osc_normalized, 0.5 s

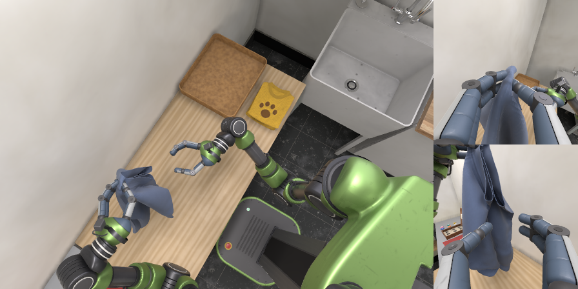R 528 -92 427, 71 71 3, 71 -71 0, 44, tips 0 -32 146, 12 30 147, -12 30 147. L 587 63 600, 49 -85 -17, -87 -50 0, 0, tips 0 8 145, 12 -6 147, -12 -6 146. Base. Camera 319 -15 1373, 12 -20 -97, -86 -51 0

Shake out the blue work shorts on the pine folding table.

[0.106, 0.116, 0.068, 0.037, -0.037, 0.055, 0.66, 0.000, 0.090, -0.019, 0.000, -0.077, -0.012, 0.000, -0.077, -0.012, -0.003, -0.002, -0.004, 0.000, 0.000, 0.000, 1.00, 0.000, 0.000, 0.000, 0.000, 0.000, 0.000, 0.000, 0.000, 0.000, 0.000, 0.000, 0.000]
